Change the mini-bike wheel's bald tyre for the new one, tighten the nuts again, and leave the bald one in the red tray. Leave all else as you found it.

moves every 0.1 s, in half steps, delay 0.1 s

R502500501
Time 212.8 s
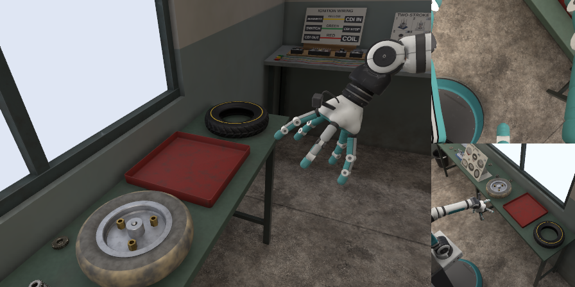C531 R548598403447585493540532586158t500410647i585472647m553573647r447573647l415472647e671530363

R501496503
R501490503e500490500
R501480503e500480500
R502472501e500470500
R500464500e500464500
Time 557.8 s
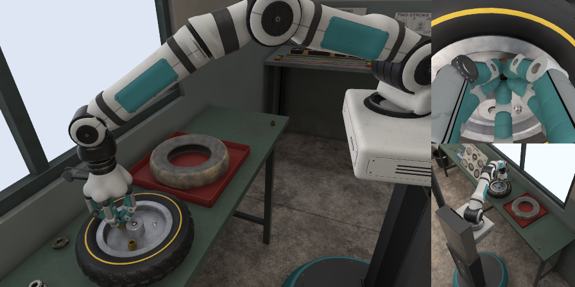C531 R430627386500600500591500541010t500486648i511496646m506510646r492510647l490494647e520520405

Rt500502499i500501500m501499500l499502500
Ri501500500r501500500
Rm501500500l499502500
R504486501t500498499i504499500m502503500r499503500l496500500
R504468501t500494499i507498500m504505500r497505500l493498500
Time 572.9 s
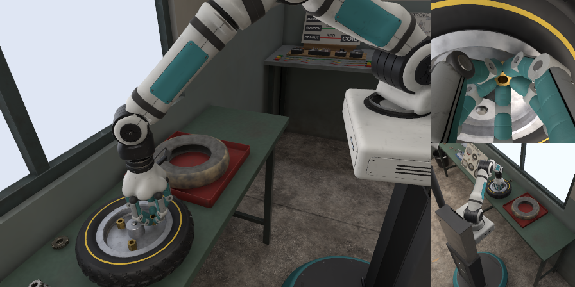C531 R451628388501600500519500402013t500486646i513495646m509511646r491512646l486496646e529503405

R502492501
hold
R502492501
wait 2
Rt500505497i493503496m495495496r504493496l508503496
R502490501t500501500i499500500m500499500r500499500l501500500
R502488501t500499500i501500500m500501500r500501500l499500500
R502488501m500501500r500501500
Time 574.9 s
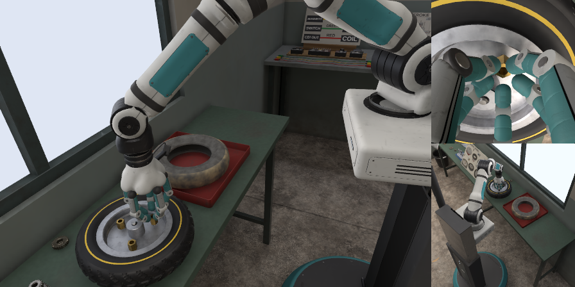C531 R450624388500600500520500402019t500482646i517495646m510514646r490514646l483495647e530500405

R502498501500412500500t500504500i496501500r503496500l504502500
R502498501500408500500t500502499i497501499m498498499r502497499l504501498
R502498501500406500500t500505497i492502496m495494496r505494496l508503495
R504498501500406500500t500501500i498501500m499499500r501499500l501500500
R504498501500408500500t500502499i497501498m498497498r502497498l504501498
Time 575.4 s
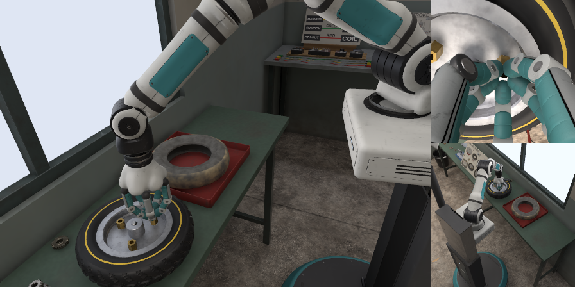C531 R450625388501600500583500444008t500488646i512496646m507510646r493510646l489496646e530501405

R502498501500414500500
R502498501499446502500t500500501i500500501m500500501r500500501l500500501
R504498501499480502500i500500501m500501501r500501501l499500501
hold
R501496503
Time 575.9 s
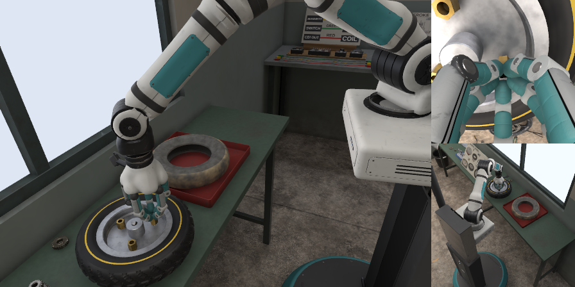C531 R451625387500600500600500499009t500488647i512496647m507510647r493510647l488496647e531500405

hold
hold
R502508501
R502518501500506500500
R504514501500544500500
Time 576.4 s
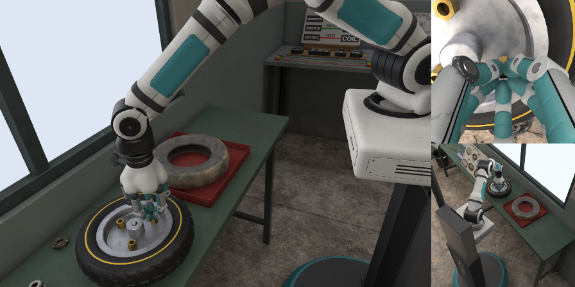C531 R450625388500600500600500499009t500488647i512496647m507510647r493511647l488496647e530501405

R504510501500584500500t500500499r500499499
R504510501500604500500l501500499
R504508501498608499500
R504508501498610499500i499501500r500498500
R504508501500610500500t500501500m499500500
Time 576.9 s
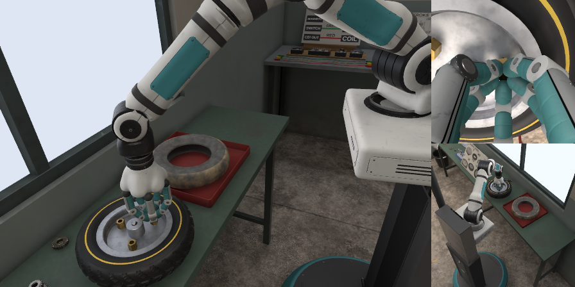C531 R450626388500600500576500435009t500487646i512496647m508510646r493511647l488496647e530502405

R504508500500608500500
R504508500500608500500l502500500
R504508501500610500500
R502508501500610500500i498502499r500499499l502500499
R504508501500608500500t500502499
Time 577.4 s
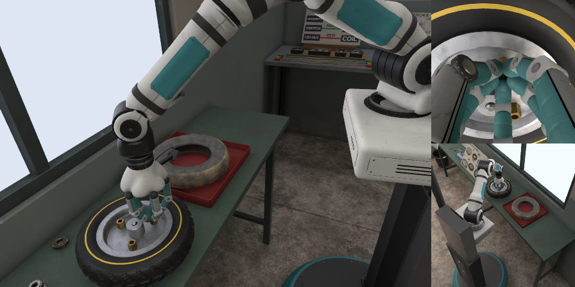C531 R450626388500600500487500401009t500487647i512495647m508509646r493510647l488496647e530501405

R504508501500608500500
R503508499500608500500i498503499
R503508499500610500500
R504506501500610500500m499500501
R504506501499608502500m499500501r501499500l503501499
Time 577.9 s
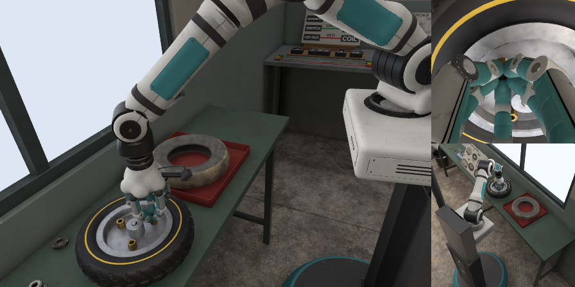C531 R450626388500600500410500457009t500488647i512496647m507510646r492510646l488496647e530502405

R502506501499608502500
R502506501500610500500
R504508501498610499500
R504506501499608502500t500502500
R504506500500608500500m499500499r502498499l504500499
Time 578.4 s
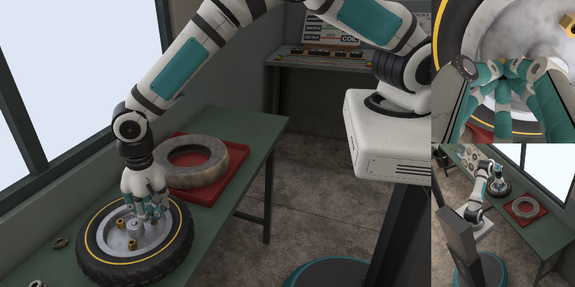C531 R450626388500600500415500552009t500488646i512497647m507510647r492510647l487496647e530502405

R503506499500608500500
R502508501500610500500
R502508501499610502500l504500498
R502506501499608502500r502497498l505500498
R502506501500608500500t500500499m499498498
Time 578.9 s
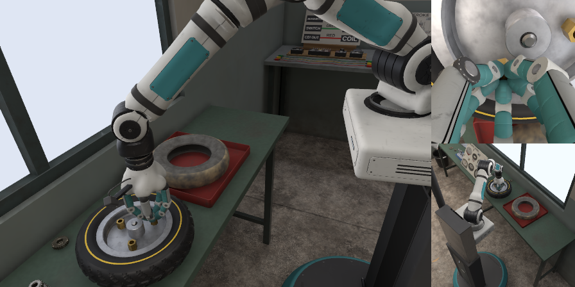C531 R450626388500600500497500600009t500489647i512497647m507511647r493511647l488497647e530502405

R502506501500610500500i497500499l505499498
R504506501500610500500
R504506501500608500500i497500500
R502500501500580500500m499498499r501496498
R502492501502538501500i497500499m499499500
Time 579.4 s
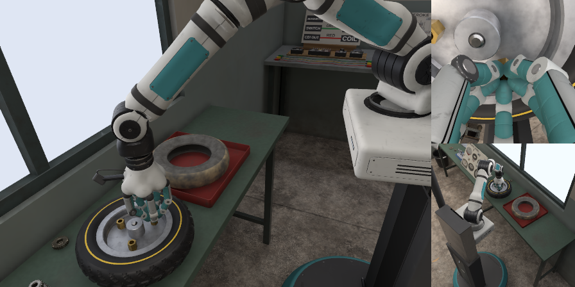C531 R450626388501600500582500557009t500488646i512497647m508511646r493511647l489497647e530502405

R504490501502484501500t500500501l503499499
R504490501499432502500i498500499r500499500l500500499
R504494501498402499500i500500499m500499500l499500500
R504498501500394500500r500501500
R502498501500392500500t500500499
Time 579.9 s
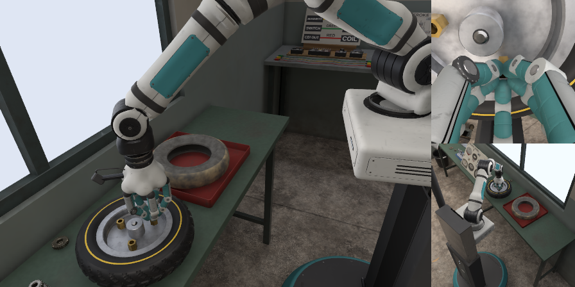C531 R450625388500600500565500576009t500488647i511496647m507510647r493510647l488496647e530501405

R502498501500392500500
R501498503500394500500
R503498503498394499500
R504498501498392499500
R502498501500392500500
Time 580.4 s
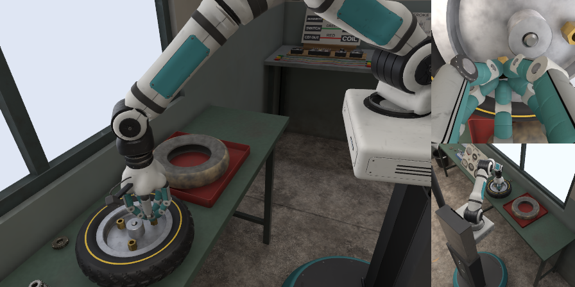C531 R450625388500600500472500596010t500487647i512496647m508510647r493510646l488496647e530501405

R502498501500392500500
R502498501500392500500
R503498503500394500500
R504498501500394500500
R502496501498392499500
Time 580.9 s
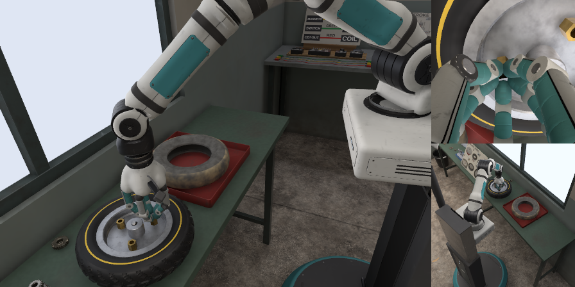C531 R450625388500600500404500528010t500487647i512496647m508510647r493510646l488496647e530501405

R502496501498392499500
R501498503500394500500
R504498501500394500500
R504498501500392500500
R502498501500392500500
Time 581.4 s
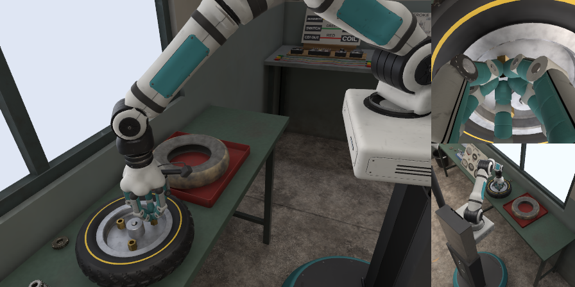C531 R450625388500600500424500435010t500487647i512496647m508510647r493510646l488496647e530501405

R502498501500392500500
R502498501500392500500
R504498501500394500500
R504498501498394499500
R504498501498392499500
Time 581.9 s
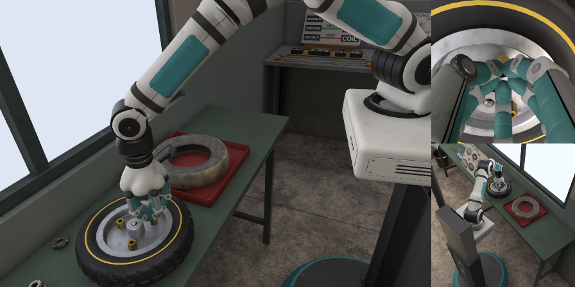C531 R450625388500600500513500401010t500487647i512496647m508510647r493510646l488496647e530501405

R501498503499392502500
R502498501499392502500
R502496501500392500500
R502498501500394500500
R504498501500406500500
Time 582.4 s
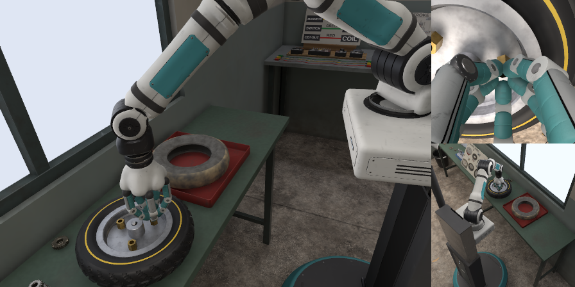C531 R450625387500600500590500457010t500487647i512496647m508510647r493510646l488496647e530501405

R504498501500446500500
R504496501500482500500
R501498503
hold
R502502501
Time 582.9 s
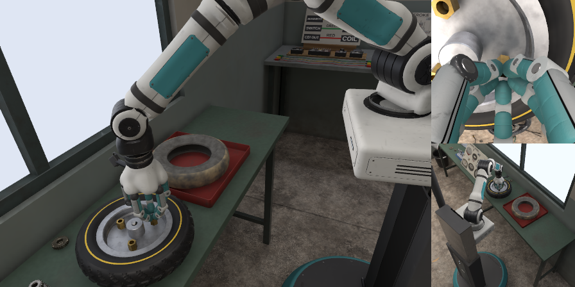C531 R450625387501600500600499500010t500487647i512496647m508510647r493510646l488496647e530501405

R504510501
R504516501499514502500
R504510501499554502500
R502510501500590500500i500500501
R502510501500606500500i501501501
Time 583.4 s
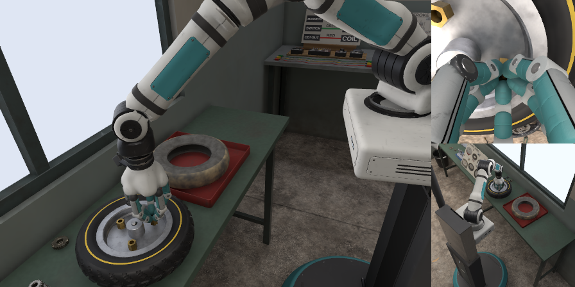C531 R450626388500600500599500483009t500487647i511495646m507510646r493510646l488496647e530501405

R502510501500608500500t500501500m499500500r500499500
R504510500500608500500
R504510500499608502500
R503510499499610502500
R502510501500610500500i502502501
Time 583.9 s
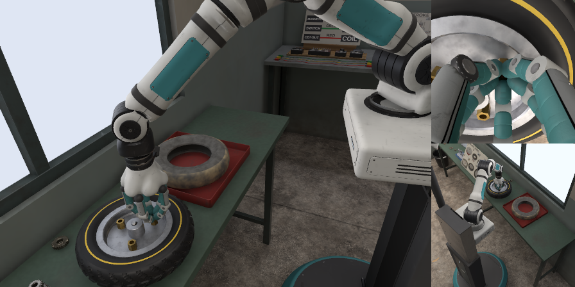C531 R450626388500600501541501409009t500487647i511495646m508510646r493510647l488496647e530502405

R502510501498608499500r501499500
R502510501499608502500
R502510501499610502500
R502510501500610500500i502503502
R502510501500608500500m499500501l501501500
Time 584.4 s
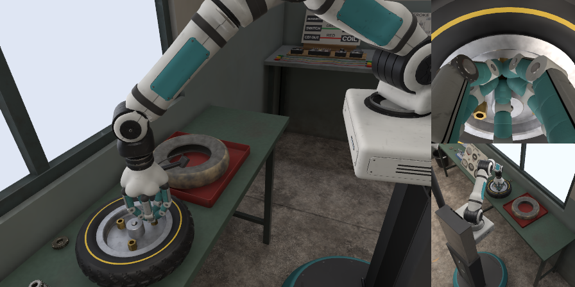C531 R450626388500600500446500416009t500487647i511495646m507510646r493510647l488496647e530502405

R502510501500608500500
R502510501499610502500
R502510501500610500500i503504501
R502510501500608500500i504504501
R504510501502608501500
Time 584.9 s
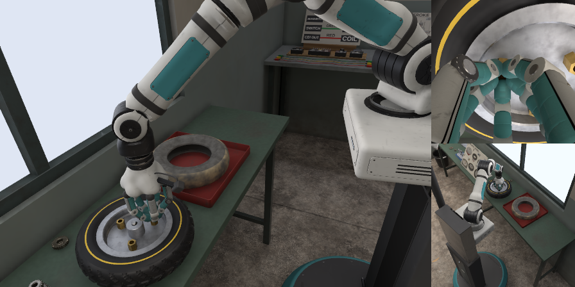C531 R450626387500600500400500500009t500487647i511496647m506509647r492510647l488496647e530502405

R504508501502610501500m499500499l502500499
R504506501500610500500i499500500r501499499l502500499
R504506501500608500500i498499499
R504506501499608502500i497498499
R502506501499610502500m499499499
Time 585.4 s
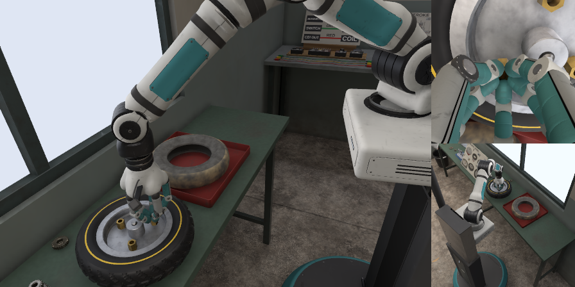C531 R450627388501600500445500583009t500488647i513497648m507511647r493510647l488497647e529502405

R502506501500610500500t500501500i498499499m499498499
R504506501500608500500r501498499
R504506500500608500500m499498498l503499499
R502506501500610500500i497499498
R502506501500610500500m498498498
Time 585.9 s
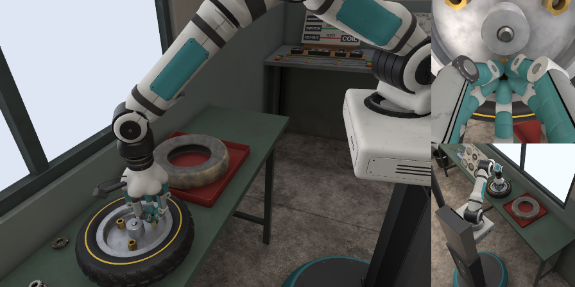C531 R450627388500600500540500592009t500488647i513497647m508511647r494511647l488497647e530502405

R502506501502606501500r500497499l503498499
R502498501502572501500i497499499
R504490501m498497499
R504488501499472502500m499499500r500497499
R504492501499424502500i499500500r500499500l501500500
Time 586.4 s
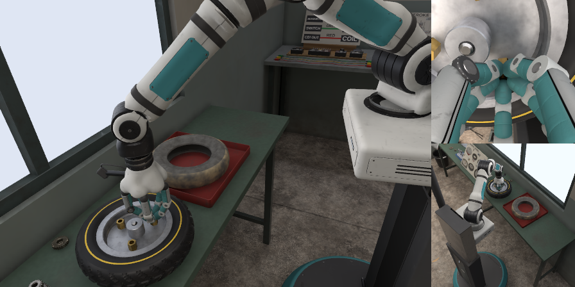C531 R450626388501600500590499543008t500488647i512496646m507510646r493509646l489496646e530502405

R502496501500400500500i500501500r500501500l500501500
R502498501500394500500t500500499
R502498501500392500500
R504498501498392499500
R502496501498392499500
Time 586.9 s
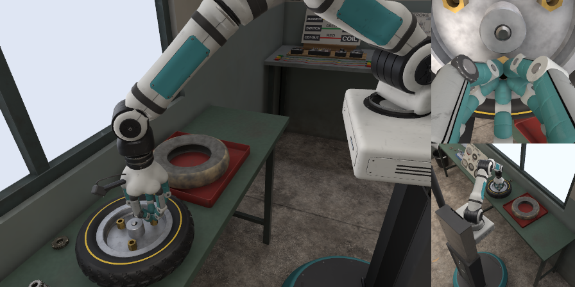C531 R450625388500600500526500596009t500487647i512496647m507510647r492510647l488496647e530501405

R501498503500392500500t500501500
R501498503500394500500
R504498501500394500500
R504498501500392500500
R504498501500392500500
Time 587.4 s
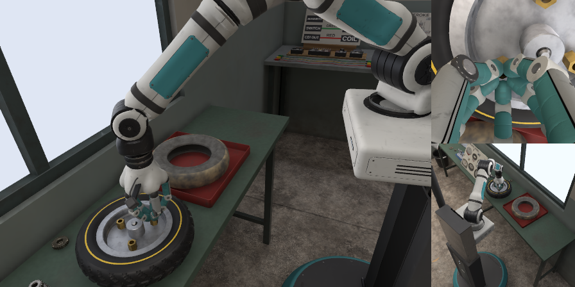C531 R450625388500600500434500575009t500487647i512496647m507510647r492510647l488496647e530501405

R502498501500392500500
R502498501500394500500
R502498501498394499500
R502498501498392499500
R501498503500392500500
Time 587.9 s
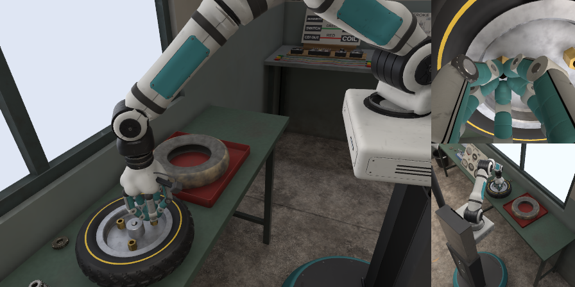C531 R451625387500600500401500485009t500488647i512496647m507510647r492510647l488496647e530501405

R503498503500392500500
R504498501500392500500
R504498501500394500500
R502496501500394500500
R502496501500392500500
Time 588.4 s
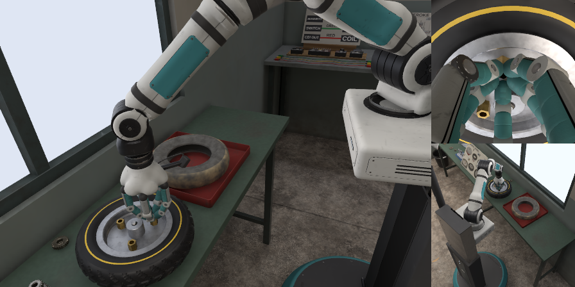C531 R451625388500600500458500409009t500488647i512496647m507510647r492510647l488496647e530501405

R502498501499392502500
R504498501499392502500
R504498501500394500500
R502498501500394500500
R502498501500392500500
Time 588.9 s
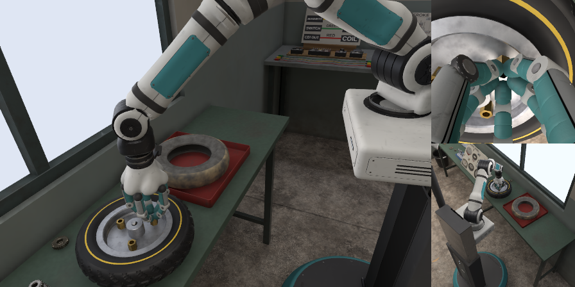C531 R451625388500600500553500415009t500488647i512496647m507510647r492510647l488496647e530501405

R501498503500392500500
R501498503500392500500
R504498501500414500500
R504498501500454500500
hold
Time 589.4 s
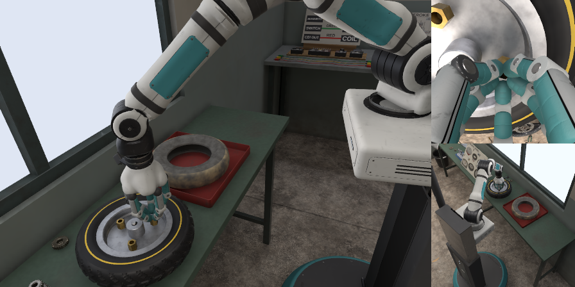C531 R450625388500600500600500493009t500488647i512496647m507510647r492510647l488496647e530501405

hold
R502508501
R504516501500508500500
R504512501500544500500
R502510501499584502500m500500501
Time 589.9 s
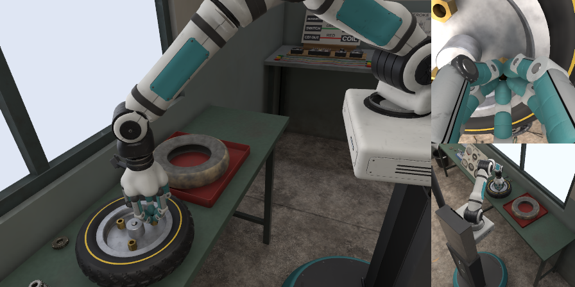C531 R451626388500600500600500498009t500488647i512496647m507509646r492510647l488496647e530502405

R502510501499606502500m500501501r501499500
R502510501500610500500i499501500
R502510501500610500500
R502510501500608500500
R502510501500608500500
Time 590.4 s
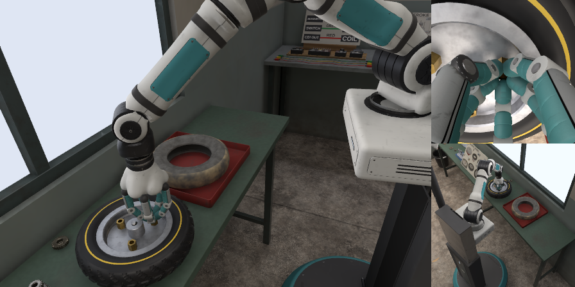C531 R450626388500600500561500421008t500487647i512496647m508509646r493510647l488496647e530502405

R504510501500610500500i498502499m499502502
R504510501499610502500l501500500
R504508501499608502500m499503502
R503510503500608500500l502501499
R503510503501610498500t500502499
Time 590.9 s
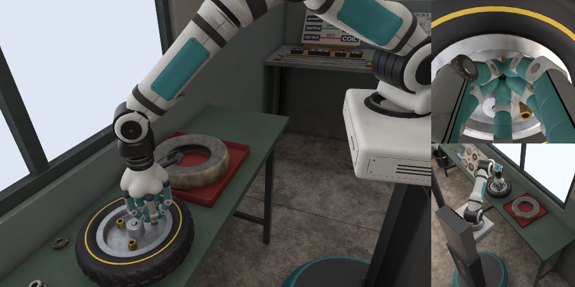C531 R450626387499600500467500405008t500487647i512495647m507508646r493510647l488496647e530502405

R504510501501610498500i498503498m500504502
R504510501500610500500
R504508501500608500500m500505502
R504508501500608500500i499501500
R504508501500610500500m500505503
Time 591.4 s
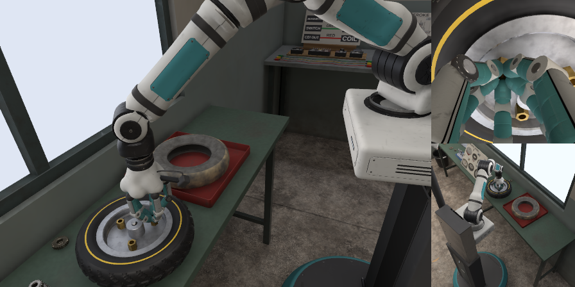C531 R450627388500600500403500476008t500488647i512496647m507508646r492510647l488496647e530502405

R504508501500610500500
R504508501501608498500m500501501
R504508501501608498500m500498499l503501499
R504508501500610500500m500497498
R504508500500610500500m500497498
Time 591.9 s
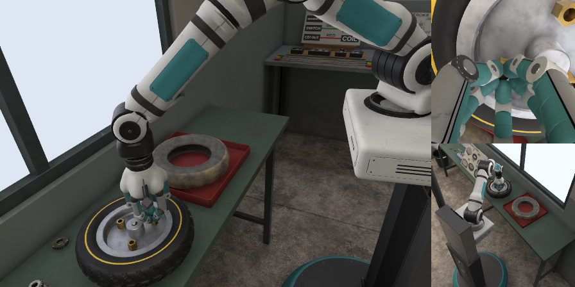C531 R450627388501600500426500568010t500488646i511496647m508513649r493510647l488497647e529502405

R504508500500610500500m499497498r501499499
R504508501500610500500m499497498l503500499
R504508501500608500500r501498499
R504508501500608500500t500500501m498497498l503499498
R504508500500610500500t500500501
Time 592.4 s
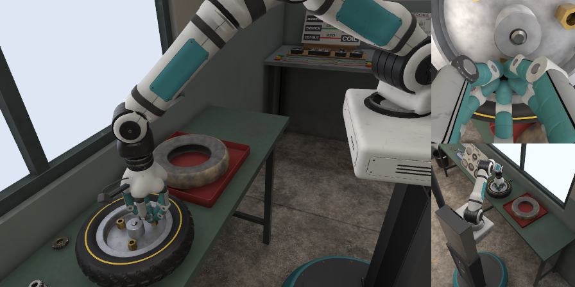C531 R450627388500600500517500599009t500488646i511496647m508511647r493511647l488497647e529502405

R504506500500610500500m498497498r500497499
R504506500500608500500t500500499l503499499
R504502501500582500500
R504492501500538500500m497497498r500497499l500499500
R504490500500482500500l500500501
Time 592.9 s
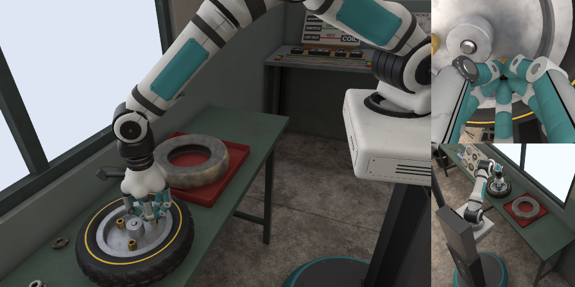C531 R450627388500600500589500546009t500488647i512496647m508510646r493510646l489496646e530502405

R504492500500432500500m499499500r500499500
R504494501500402500500t500501500i500500499m500500501
R501496503500394500500r501500500
R501498503500394500500
R502498501500392500500
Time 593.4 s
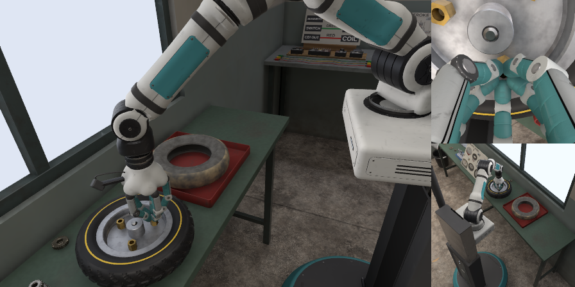C531 R450625388500600500548500588009t500487647i512496647m507510647r492510647l488496647e530501405

R502498501498392499500m500500499
R504498501498394499500
R503498503500394500500
R502498501499392502500
R502498501500392500500
